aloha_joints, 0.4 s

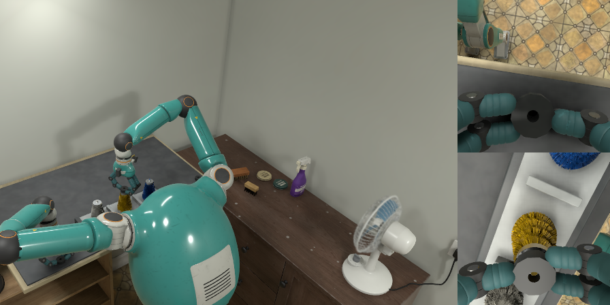R joints 145 42 -91 114 -56 73 70, 319 32 144, 0 0 -100, -90 -43 0, 22, tips 0 -21 129, 12 17 130, -12 19 130. L joints 102 113 -92 139 -71 82 139, 240 350 12, -30 -4 -95, -10 100 -1, 23, tips 0 21 129, 12 -21 130, -12 -17 129. Torso joints 431. Base. Camera -915 769 1323, 57 -61 -56, -67 -73 11
[1.775, 1.975, -1.604, 2.433, -1.240, 1.436, 2.434, 0.18, 0.000, 0.021, 0.129, 0.012, -0.021, 0.130, -0.012, -0.017, 0.129, 2.532, 0.724, -1.586, 1.992, -0.975, 1.280, 1.221, 0.17, 0.000, -0.021, 0.129, 0.012, 0.017, 0.130, -0.012, 0.019, 0.130, 0.431, 0.000, 0.000, 0.000]

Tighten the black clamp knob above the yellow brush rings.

[1.776, 1.976, -1.604, 2.434, -1.241, 1.436, 2.434, 0.06, 0.000, 0.017, 0.128, 0.012, -0.015, 0.128, -0.012, -0.017, 0.130, 2.698, 0.705, -1.773, 1.986, -0.845, 1.153, 2.059, 0.06, 0.000, -0.014, 0.126, 0.012, 0.012, 0.128, -0.012, 0.013, 0.127, 0.431, 0.000, 0.000, 0.000]
